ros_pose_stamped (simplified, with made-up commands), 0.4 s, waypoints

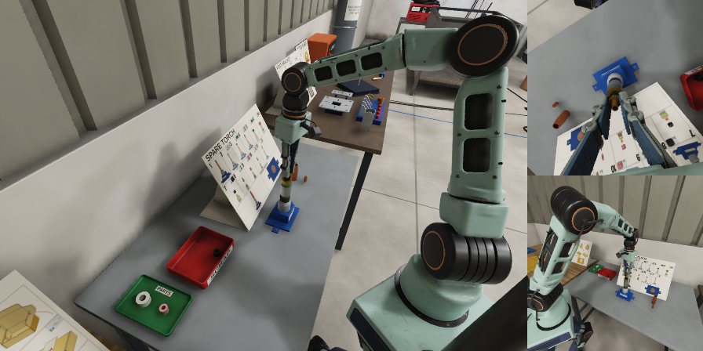R 490 84 216, 0 0 -100, -41 91 0, 17. Base. Camera -54 491 721, 68 -40 -62, -49 -87 3
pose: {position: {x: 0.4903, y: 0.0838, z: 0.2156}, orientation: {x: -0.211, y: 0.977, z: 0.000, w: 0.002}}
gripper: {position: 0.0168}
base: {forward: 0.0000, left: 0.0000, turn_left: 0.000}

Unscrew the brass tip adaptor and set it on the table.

pose: {position: {x: 0.4898, y: 0.0830, z: 0.2156}, orientation: {x: -0.207, y: 0.978, z: 0.000, w: 0.002}}
gripper: {position: 0.0281}
base: {forward: 0.0001, left: 0.0001, turn_left: 0.000}
